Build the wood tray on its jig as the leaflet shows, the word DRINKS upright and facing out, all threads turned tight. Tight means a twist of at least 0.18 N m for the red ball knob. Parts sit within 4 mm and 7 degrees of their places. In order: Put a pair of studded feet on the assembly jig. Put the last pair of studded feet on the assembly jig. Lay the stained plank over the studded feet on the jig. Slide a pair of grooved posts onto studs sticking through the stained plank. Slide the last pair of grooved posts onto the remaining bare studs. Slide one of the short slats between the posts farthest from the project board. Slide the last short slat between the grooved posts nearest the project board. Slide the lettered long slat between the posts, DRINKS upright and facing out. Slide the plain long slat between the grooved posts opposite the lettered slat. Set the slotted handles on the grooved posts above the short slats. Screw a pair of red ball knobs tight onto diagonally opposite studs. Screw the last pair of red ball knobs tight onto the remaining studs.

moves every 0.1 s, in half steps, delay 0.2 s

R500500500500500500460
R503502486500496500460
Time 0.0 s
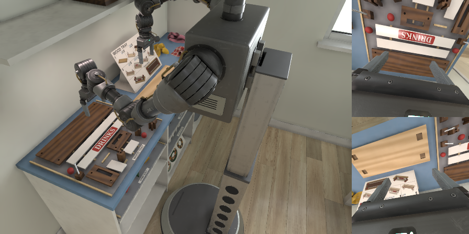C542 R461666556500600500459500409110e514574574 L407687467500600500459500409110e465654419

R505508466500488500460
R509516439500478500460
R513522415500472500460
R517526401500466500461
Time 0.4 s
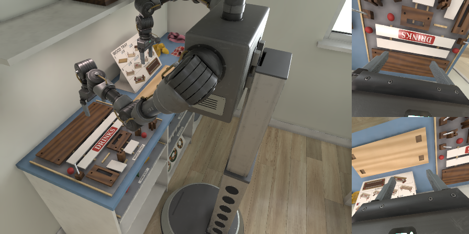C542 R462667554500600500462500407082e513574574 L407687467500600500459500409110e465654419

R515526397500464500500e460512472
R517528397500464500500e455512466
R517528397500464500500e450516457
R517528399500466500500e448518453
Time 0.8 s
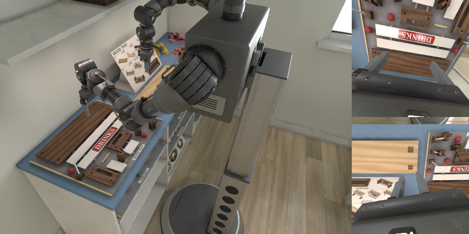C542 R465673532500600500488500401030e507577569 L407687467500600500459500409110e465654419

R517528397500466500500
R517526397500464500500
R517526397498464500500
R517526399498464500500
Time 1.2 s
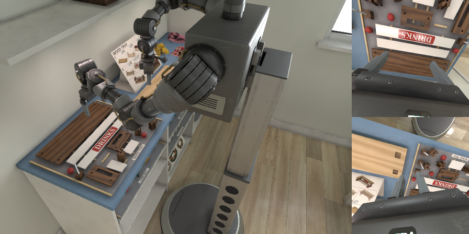C542 R469679511500600501513501401030e496581559 L407687467500600500459500409110e465653419

R517528399500464500500
R517528397500464500500
R517526397500466500500e454524408
R517526397500466500500e458524402
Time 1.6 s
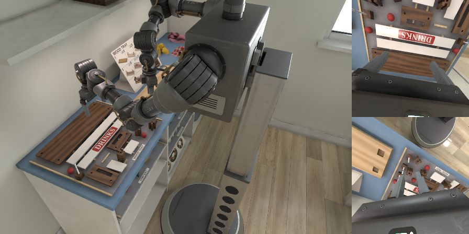C542 R472684490500600500538500408030e485587544 L407687467500600500459500409110e465654419

R517526399500466500500e465524401
R514522413500470500500
R512516435498478500500
R507510462498486500500
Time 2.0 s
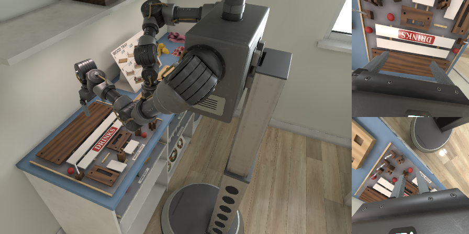C542 R476690469500600501560500420030e476593524 L407687467500600500459500409110e465654419

R503504486
hold
hold
hold
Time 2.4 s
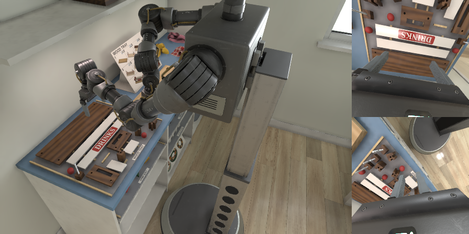C542 R477692462500600500566500425030e474595515 L407687467500600500459500409110e465654419

hold
B500500505
B500500512
B500500520
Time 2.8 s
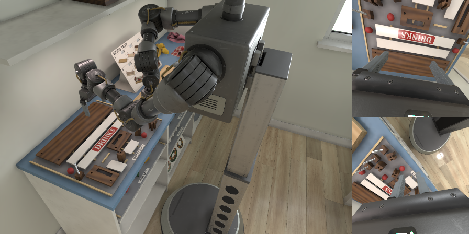C542 R477692462500600500566500425030e474595516 L407687467500600500459500409110e465654419

R498500498 L500500496 B500500528
B500500536
L498500496 B500500543
B500500550
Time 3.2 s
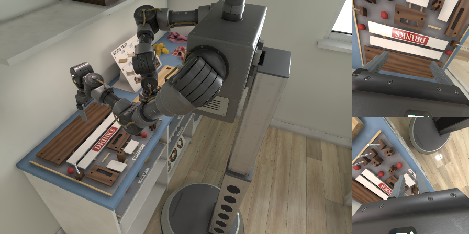C542 R475692456500600500571500430030e470595511 L405687457500600500465500406110e465654414

R500500498 B500500555
B500500562
L502498498 B500500567
B500500570
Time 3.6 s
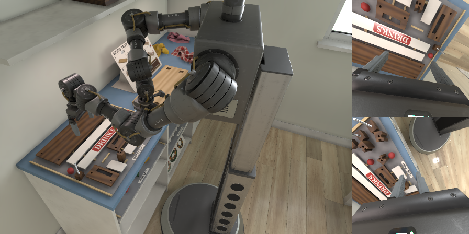C542 R472692443500600500581500442030e459595498 L402687433500600500480500402110e468654401

R502498498500498500500 B500500575
L500500498 B500500579
B500500581
B500500582
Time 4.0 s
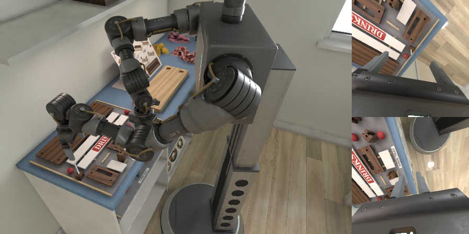C542 R471692424500600500592500462030e446595475 L405687399500600500502500400110e476654383

R500500500 L502500500 B500500583
B500500584
B500500584
B500500581
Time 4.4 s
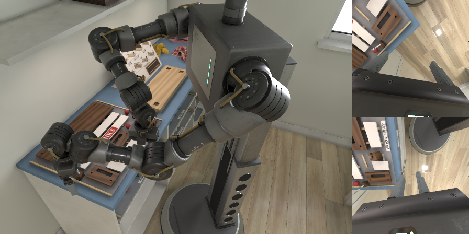C542 R474692406500600500598500483030e438595447 L415687367500600500524500403110e490654365

B500500579
B500500577
B500500572
B500500568
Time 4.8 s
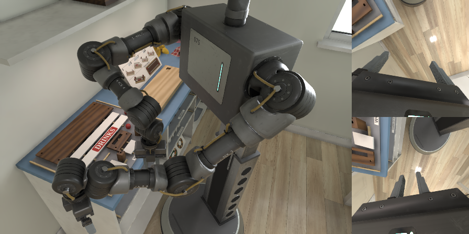C542 R483692384500600500599500510030e438595417 L438687331500600500550500413110e508654351

B500500563
B500500558
B500500552
L498498502 B500500546
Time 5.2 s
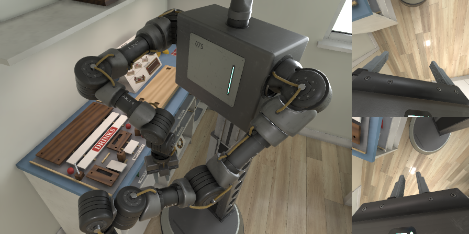C542 R492692372500600500596500528030e443595393 L458687311500600500564500423110e525654343

B500500538
L498500502 B500500531
R498500502 L498500502 B500500523
B500500515
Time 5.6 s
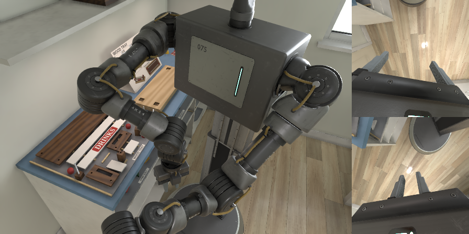C542 R502692363500600500591500542030e449595378 L477687298500600500575500434110e538654339

R498500502500502500500 L496498504 B500500507
hold
L498500502
hold
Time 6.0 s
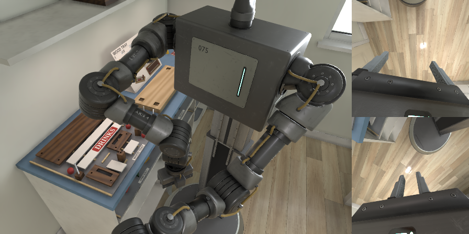C542 R504692361500600500589500545030e451595372 L481687295500600500578500437110e542654339

hold
hold
hold
L499498492496500502500
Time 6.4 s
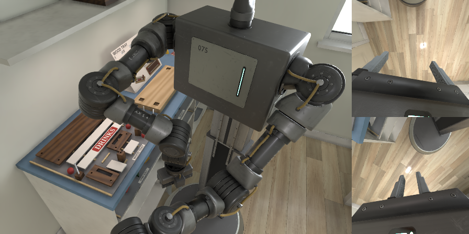C542 R504692361500600500589500545030e451595372 L481687295500600500578500437110e542654339

L496492476488500503500
L494486453478502504500
L492478431467504507500
L488470413457508510500
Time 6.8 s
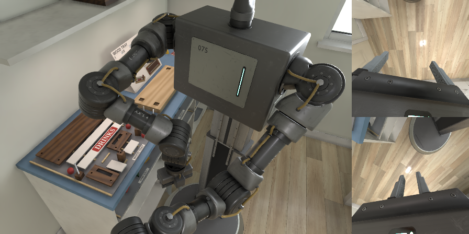C542 R504692361500600500589500545030e451595373 L480686292499600494578497437110e543654338

L484462402451512512500
L483454398447516513500
L480450402444522515500
L482452410444530517500e567472418
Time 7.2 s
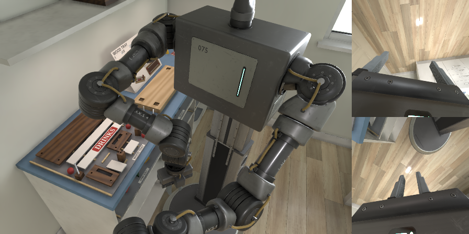C542 R504692361500600500589500545030e451595373 L478679274491593464574482435110e549652327

L487466425451536514500e578464414
L499484442461542509500e586456415
L518508457472546504500e593450420
L541528469482550494500e599440422
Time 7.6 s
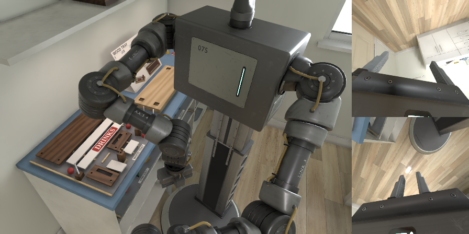C542 R504692361500600500589500545030e451595373 L475671256472572437562463431110e562646311

L567540474490554481500e599424424
L597548472497554470500e596412430
L633556473507546462500e596406440
L671562477520534460500e599406452
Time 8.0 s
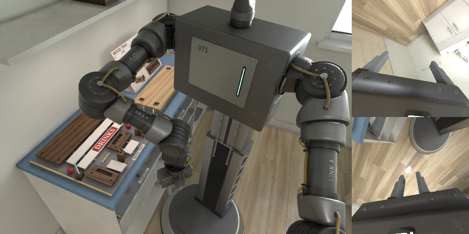C542 R504692361500600500589500545030e451595373 L484677250455567441531450419110e581633295

L700560483528522456500e597410466
L719554493534512457500e596420480
L726544508538502459500e591424490
L717532521539494463500e581432497
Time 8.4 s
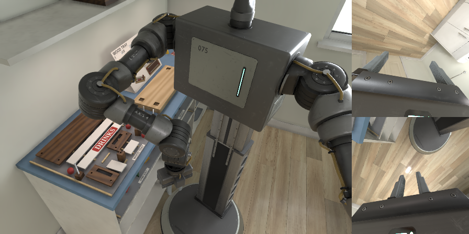C542 R504692361500600500589500545030e451595373 L520689245466585461498458409110e601615285

L700520532537488469500e574446504
L675512537534486473500e565460510
L643504541530486479500e553466511
L613500538525486484500e541474510
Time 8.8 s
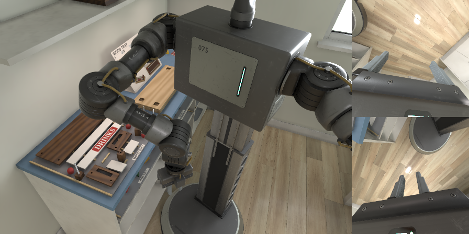C542 R504692361500600500589500545030e451595373 L559695249486597481495481402110e619601285

L576498529517490487500e527484508
L543500518511494493500e512492503
L515500507504498496500
hold
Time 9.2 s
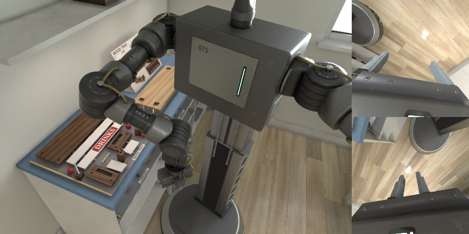C542 R504692361500600500589500545030e451595373 L584695257499600498503498400110e629596287

hold
hold
hold
hold
hold
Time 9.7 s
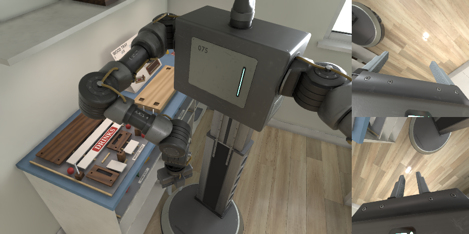C542 R504692361500600500589500545030e451595373 L586695257500600500504500400110e629596287

Re500500500 L498498500e502504500
R500498500e498502500 Le504508500
Re498504500 Le506510501
Re498504500 Le506512501
Re498502500 Le506512501
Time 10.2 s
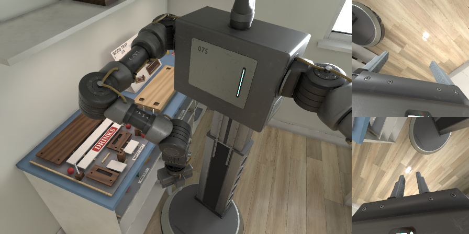C542 R504692361500600500589500545030e451596372 L585695257500600500504500400110e630596287

Re498504500 Le506514501
Re498506500 Le508518501
Re496506500 Le508520503
Re498506500 Le508520503
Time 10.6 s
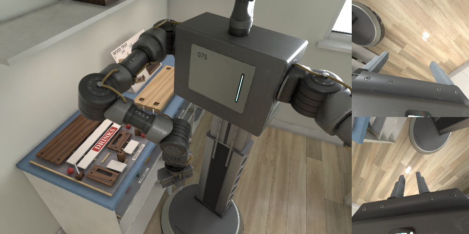C542 R504692361500600500589500545030e451596372 L585695257500600500504500400110e631599287

R500498500e498506502 L500498500e508520503
Re498508502 Le508524503
Re498506504 Le508526503
Re498508504 Le506528503
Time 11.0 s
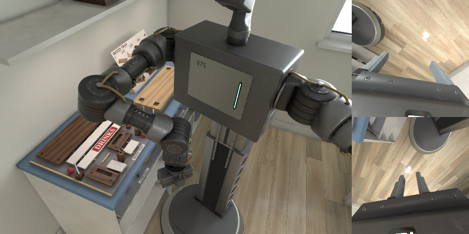C542 R504692361500600500589500545030e450598372 L585695257500600500504500400110e632603288

Re498510504 Le506530503
Re498508504 Le504526502
Re498506504 Le504520500
Re497506506 Le502518500
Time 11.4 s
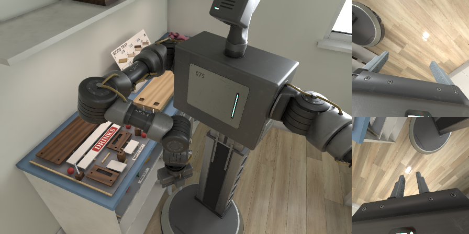C542 R504691361500600500589500545030e450600373 L585695257500600500504500400110e634609288

Re497508506 Le502518500
Re497508506 Le500512502
Re499508506 Le500506502
Re499508508 Le500504502
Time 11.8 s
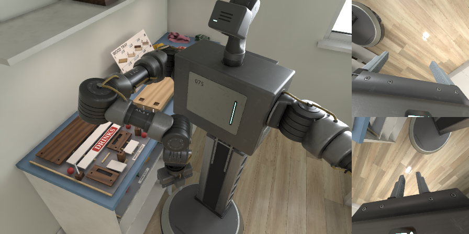C542 R504691361500600500589500545030e449601374 L586695257500600500504500400110e635613288

Re499508510 Le500504504
Re499508510 Le500506504
Re499508510 Le498508504
Re499510510 Le498508504
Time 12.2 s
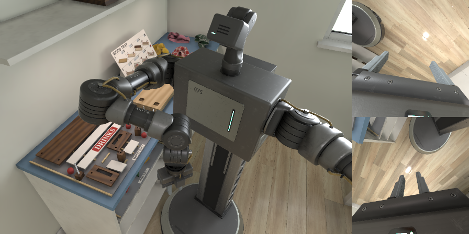C542 R504691361500600500589500545030e449603376 L585695257500600500504500400110e635614289

Re499510512 Le497508506
Re499508510 Le497506506
Re499506508 L500500502e498504504
R500502502e499506506 Le498502504
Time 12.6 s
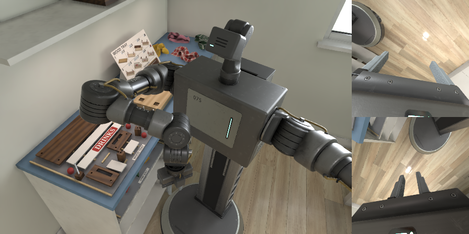C542 R504691361500600500589500545030e449605378 L585695257500600500504500400110e635616290

Re499506506 L500502500e498502504
Le496502502
hold
hold
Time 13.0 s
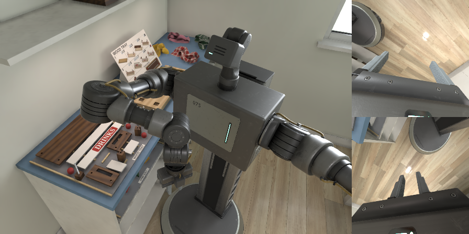C542 R504692361500600500589500545030e449606380 L586695257500600500504500400110e634617291

hold
hold
B500500502
B500500512
B500500529
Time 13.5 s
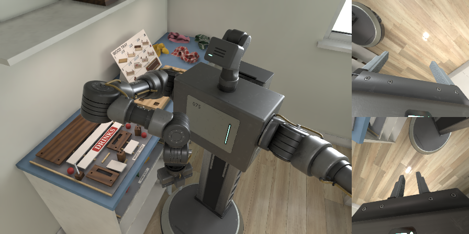C542 R504692361500600500589500545030e449606380 L585695257500600500504500400110e634617291

R504500498 L504502500 B500500545
L508502501 B500500556
B500500561
B500500557
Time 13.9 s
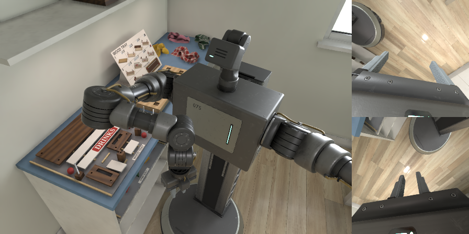C542 R509692358500600500586500552030e453606372 L598695260501600500511500401110e644617297

B500500546
B500500531
hold
R496500502 L494500499 B497500495
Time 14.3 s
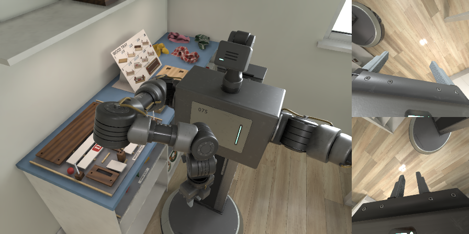C542 R523692351500600500576500565030e464606355 L627696270500600500528500404110e666617314

B493500482
B488500471
R498500504 L498496504 B484501461
L498496502 B480501452
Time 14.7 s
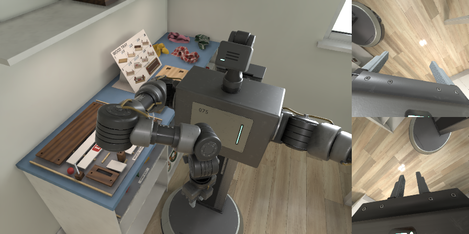C542 R523692351500600500575500566030e465606357 L628696271500600500529500404110e666617315

R498500502 B476501444
L498500500 B472502437
B470502430
B468502426
